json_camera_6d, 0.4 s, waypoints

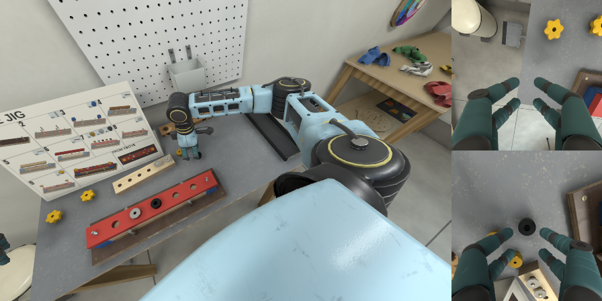R -133 5 637, -1 57 82, 14 81 -56, 38, tips 19 -27 131, 19 27 131, -19 27 131, -19 -27 131. L -549 256 376, 0 57 82, 80 -50 34, 20, tips 19 18 131, 19 -18 131, -19 -18 131, -19 18 131. Base. Camera 577, 0 -57 -82
{"right": {"position": [-0.133, 0.005, 0.637], "rotation": [0.990, -0.114, 0.086, 0.143, 0.815, -0.562], "gripper": 0.038, "thumb": [0.019, -0.027, 0.131], "index": [0.019, 0.027, 0.131], "middle": [-0.019, 0.027, 0.131], "ring": [-0.019, -0.027, 0.131]}, "left": {"position": [-0.549, 0.256, 0.376], "rotation": [-0.606, -0.655, 0.451, 0.795, -0.499, 0.345], "gripper": 0.020, "thumb": [0.019, 0.018, 0.131], "index": [0.019, -0.018, 0.131], "middle": [-0.019, -0.018, 0.131], "ring": [-0.019, 0.018, 0.131]}, "base": [0.000, 0.000, 0.000]}

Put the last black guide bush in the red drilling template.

{"right": {"position": [-0.134, 0.019, 0.656], "rotation": [0.990, -0.113, 0.086, 0.142, 0.815, -0.562], "gripper": 0.038, "thumb": [0.019, -0.027, 0.131], "index": [0.019, 0.027, 0.131], "middle": [-0.019, 0.027, 0.131], "ring": [-0.019, -0.027, 0.131]}, "left": {"position": [-0.549, 0.256, 0.376], "rotation": [-0.606, -0.655, 0.451, 0.795, -0.499, 0.345], "gripper": 0.020, "thumb": [0.019, 0.018, 0.132], "index": [0.019, -0.019, 0.131], "middle": [-0.019, -0.018, 0.131], "ring": [-0.019, 0.018, 0.132]}, "base": [0.000, 0.000, 0.000]}
